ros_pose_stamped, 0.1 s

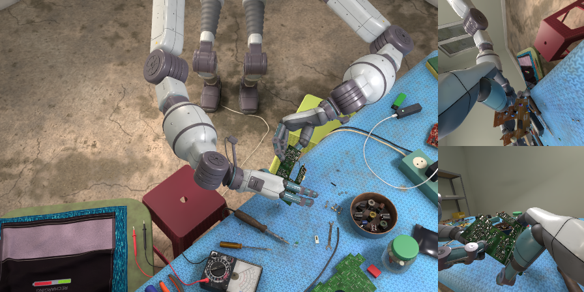R 977 212 79, -32 67 -68, 61 69 39, 119, tips 21 -18 149, 30 134 151, 6 129 154. L 894 191 111, 88 -32 -36, 38 92 12, 0, tips 21 -54 151, 30 -63 155, 7 -63 155. Camera 1746 44 1397, -56 -3 -83, -6 100 0
right_pose: {position: {x: 0.9768, y: 0.2123, z: 0.0793}, orientation: {x: -0.258, y: -0.878, z: -0.300, w: 0.269}}
right_gripper: {position: 0.1190}
right_thumb: {thumb_x: 0.0212, thumb_y: -0.0183, thumb_z: 0.1487}
right_index: {index_x: 0.0298, index_y: 0.1342, index_z: 0.1512}
right_middle: {middle_x: 0.0059, middle_y: 0.1292, middle_z: 0.1544}
left_pose: {position: {x: 0.8937, y: 0.1915, z: 0.1112}, orientation: {x: 0.195, y: 0.800, z: -0.061, w: 0.564}}
left_gripper: {position: 0.0000}
left_thumb: {thumb_x: 0.0205, thumb_y: -0.0538, thumb_z: 0.1513}
left_index: {index_x: 0.0301, index_y: -0.0633, index_z: 0.1548}
left_middle: {middle_x: 0.0065, middle_y: -0.0631, middle_z: 0.1552}

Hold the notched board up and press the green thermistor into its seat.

right_pose: {position: {x: 0.9775, y: 0.2104, z: 0.0789}, orientation: {x: -0.271, y: -0.876, z: -0.285, w: 0.281}}
right_thumb: {thumb_x: 0.0212, thumb_y: -0.0176, thumb_z: 0.1495}
right_index: {index_x: 0.0299, index_y: 0.1336, index_z: 0.1514}
right_middle: {middle_x: 0.0060, middle_y: 0.1342, middle_z: 0.1524}
left_pose: {position: {x: 0.8936, y: 0.1915, z: 0.1116}, orientation: {x: 0.195, y: 0.799, z: -0.061, w: 0.565}}
left_thumb: {thumb_x: 0.0246, thumb_y: -0.0787, thumb_z: 0.1398}
left_index: {index_x: 0.0285, index_y: -0.0413, index_z: 0.1445}
left_middle: {middle_x: 0.0070, middle_y: -0.0510, middle_z: 0.1485}
